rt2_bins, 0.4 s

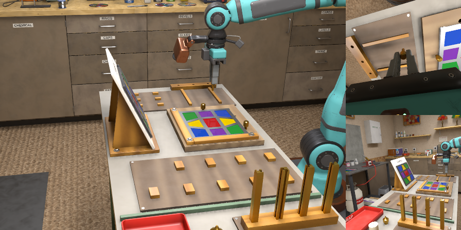R 425 -214 74, -1 -1 -100, 28 96 -1, 15. Camera 1216 969 571, -43 -80 -41, -89 46 1

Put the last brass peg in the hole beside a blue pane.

0 135 209 124 128 128 128 232
